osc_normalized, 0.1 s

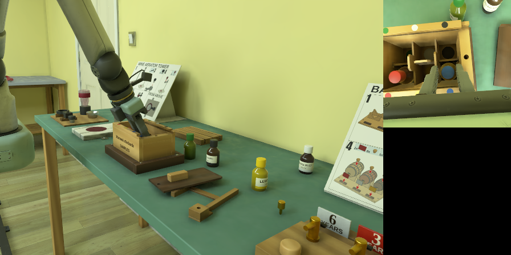R 403 -183 92, 46 1 -89, 0 -100 -1, 32. Camera -11 -947 332, 60 77 -24, 79 -61 3

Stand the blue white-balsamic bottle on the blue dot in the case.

[0.000, 0.000, 0.000, 0.000, 0.000, 0.000, 0.32]
